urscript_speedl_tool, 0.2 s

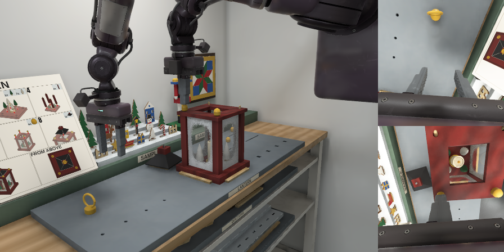R -17 156 882, 0 100 0, 76 0 -64, 0. L -205 257 760, 0 100 0, -87 0 50, 52. Base. Camera 391, -1 26 97, 100 3 0

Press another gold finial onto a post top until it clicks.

speedl(in_tool([0.000, 0.000, 0.000, 0.00, 0.00, 0.00]), a=5) # right
rq_move(255) # right
speedl(in_tool([0.000, 0.000, 0.000, 0.00, 0.00, 0.00]), a=5) # left
rq_move(135) # left
set_base([0.000, 0.000, 0.00])
